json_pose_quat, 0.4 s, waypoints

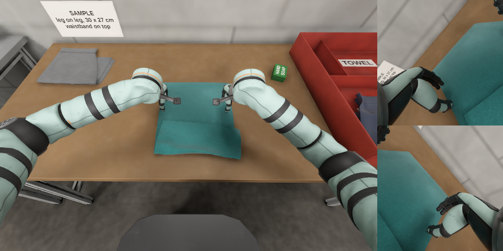R 551 -137 863, -1 0 -100, 100 2 -1, 37, tips 13 14 105, 18 64 105, 3 64 105. L 556 93 862, -1 0 -100, -100 3 1, 37, tips 13 -14 104, 18 -64 105, 3 -64 105. Base. Head 0 49. Camera 143 0 1343, 55 0 -84, 0 -100 0
{"right": {"position": [0.551, -0.137, 0.863], "rotation": [0.002, -0.700, -0.714, 0.003], "gripper": 0.037, "thumb": [0.013, 0.014, 0.105], "index": [0.018, 0.064, 0.105], "middle": [0.003, 0.064, 0.105]}, "left": {"position": [0.556, 0.093, 0.862], "rotation": [0.003, 0.696, -0.718, -0.002], "gripper": 0.037, "thumb": [0.013, -0.014, 0.104], "index": [0.018, -0.064, 0.105], "middle": [0.003, -0.064, 0.105]}, "base": [0.000, 0.000, 0.000], "head": [0.001, 0.848]}

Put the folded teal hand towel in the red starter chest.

{"right": {"position": [0.575, -0.137, 0.827], "rotation": [0.000, -0.700, -0.714, 0.001], "index": [0.017, 0.064, 0.105], "middle": [0.003, 0.065, 0.105]}, "left": {"position": [0.578, 0.093, 0.828], "rotation": [0.001, 0.696, -0.718, 0.001], "index": [0.017, -0.064, 0.105]}, "head": [0.003, 0.847]}
